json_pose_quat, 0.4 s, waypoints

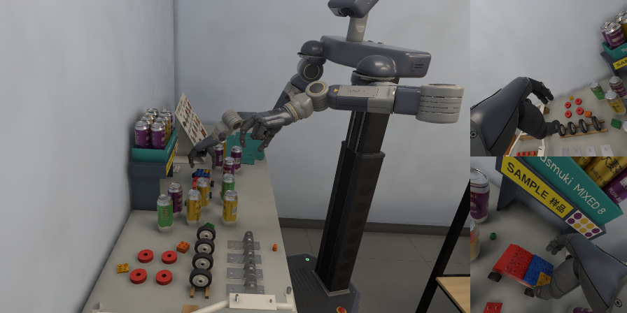R 563 -127 937, 0 1 -100, 94 -34 -1, 75, tips 15 2 124, 24 91 125, 7 91 125, -10 40 66, -21 39 59. L 492 269 1194, 37 0 -93, -93 0 -37, 41, tips 15 -19 124, 24 -75 126, 7 -75 126, -10 -40 66, -21 -39 60. Base. Camera 804 1122 1568, -27 -87 -42, -96 26 6
{"right": {"position": [0.563, -0.127, 0.937], "rotation": [0.006, -0.817, -0.576, -0.003], "gripper": 0.075, "thumb": [0.015, 0.002, 0.124], "index": [0.024, 0.091, 0.125], "middle": [0.007, 0.091, 0.125], "ring": [-0.010, 0.040, 0.066], "little": [-0.021, 0.039, 0.059]}, "left": {"position": [0.492, 0.269, 1.194], "rotation": [0.135, -0.694, 0.694, -0.133], "gripper": 0.041, "thumb": [0.015, -0.019, 0.124], "index": [0.024, -0.075, 0.126], "middle": [0.007, -0.075, 0.126], "ring": [-0.010, -0.040, 0.066], "little": [-0.021, -0.039, 0.060]}, "base": [0.000, 0.000, 0.000]}

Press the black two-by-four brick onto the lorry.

{"right": {"position": [0.563, -0.205, 0.918], "rotation": [0.004, -0.889, -0.457, 0.000], "gripper": 0.076, "thumb": [0.015, 0.001, 0.124], "index": [0.024, 0.092, 0.125], "middle": [0.007, 0.092, 0.125]}, "left": {"gripper": 0.042, "thumb": [0.015, -0.018, 0.124], "middle": [0.006, -0.075, 0.126], "little": [-0.021, -0.039, 0.059]}}
